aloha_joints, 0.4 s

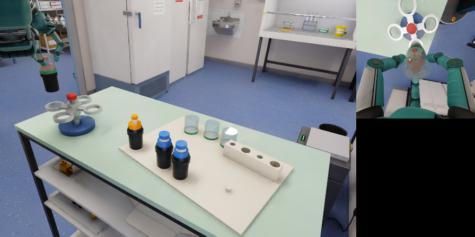R joints -59 56 66 -42 -108 -119, 429 440 280, 1 -1 -100, -93 36 -1, 50, tips 0 -33 151, 30 17 151, -29 17 151. Torso joints 829. Base. Camera -122 -372 528, 78 39 -48, 46 -89 3
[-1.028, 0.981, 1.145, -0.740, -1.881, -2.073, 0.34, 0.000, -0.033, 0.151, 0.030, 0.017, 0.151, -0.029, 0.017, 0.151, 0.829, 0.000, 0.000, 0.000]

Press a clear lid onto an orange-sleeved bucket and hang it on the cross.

[-1.042, 0.932, 1.055, -0.721, -1.776, -1.961, 0.24, 0.000, -0.004, 0.139, -0.005, -0.003, 0.131, 0.004, -0.003, 0.133, 0.829, 0.000, 0.000, 0.000]
